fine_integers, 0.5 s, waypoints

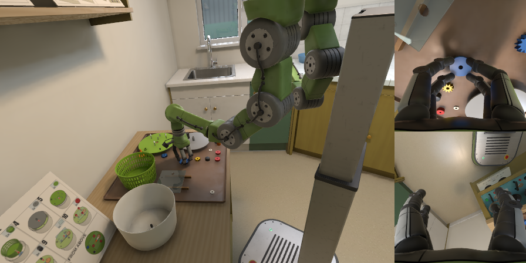R 251 -385 137, 0 0 -100, 0 100 0, 126, tips 18 -74 147, 18 74 147, -18 74 147, -18 -74 147. L 500 170 25, 0 0 -100, 96 -29 0, 21, tips 18 18 145, 18 -19 146, -18 -18 146, -18 20 146. Base. Camera -131 739 647, 59 -65 -49, -78 -62 -12
25089,-38465,13708,-3,-31402,-7,12610,1842,-7383,14668,1842,7365,14673,-1842,7365,14673,-1842,-7365,14673,49954,16973,2518,25176,18713,23,2069,1837,1786,14546,1842,-1883,14557,-1842,-1842,14563,-1842,2040,14609,0,0,0

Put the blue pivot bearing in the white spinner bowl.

25040,-38473,13717,-4,-31411,4,12610,1842,-7381,14668,1842,7362,14674,-1842,7362,14674,-1842,-7362,14675,49812,23269,9047,25185,18716,18,586,1820,1361,14387,1842,-849,14206,-1842,-811,14220,-1842,843,14232,-4,9,0
